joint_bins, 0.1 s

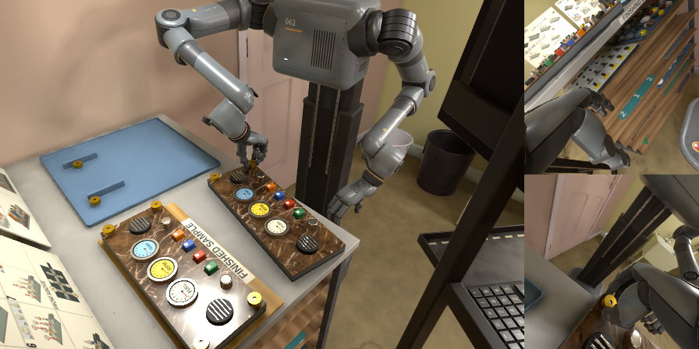R joints 78 43 -89 108 118 -76 -101, 371 -33 928, 1 0 -100, -99 13 -1, 18, tips 17 30 123, 25 66 124, 6 64 123, -14 43 56. L joints -52 17 -9 132 32 -47 -37, 252 250 782, 0 0 -100, -87 50 0, 80, tips 17 2 123, 28 -94 124, 6 -95 125, -17 -96 121. Torso joints 736. Base. Camera 1061 503 1533, -65 -47 -60, -59 81 1

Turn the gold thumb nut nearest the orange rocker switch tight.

126 141 125 140 124 155 161 8 128 128 128 128 128 128 128 128 128 128 128 128 128 128 128 127 129 129 128 213 128 128 128 128 128 128 128 128 128 128 128 128 129 128 128 128
